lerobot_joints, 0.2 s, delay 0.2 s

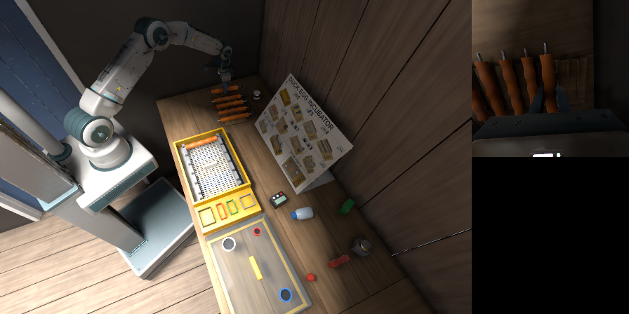R joints -8 59 -13 69 14 53 24, 706 16 54, 1 0 -100, 51 86 1, 22. Torso joints 545. Base. Camera 24 -708 881, 40 38 -83, 69 -73 0
{"j1.pos": -8.3, "j2.pos": 59.2, "j3.pos": -12.8, "j4.pos": 68.9, "j5.pos": 14.1, "j6.pos": 52.9, "j7.pos": 23.7, "grip.pos": 20, "t1.pos": 544.9, "forward.pos": 0.0, "left.pos": 0.0, "turn_left.pos": 0.0}

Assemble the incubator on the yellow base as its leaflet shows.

{"j1.pos": -6.2, "j2.pos": 44.4, "j3.pos": -13.5, "j4.pos": 90.1, "j5.pos": 12.3, "j6.pos": 45.8, "j7.pos": 17.3, "grip.pos": 12, "t1.pos": 544.8, "forward.pos": 0.0, "left.pos": 0.0, "turn_left.pos": 0.0}
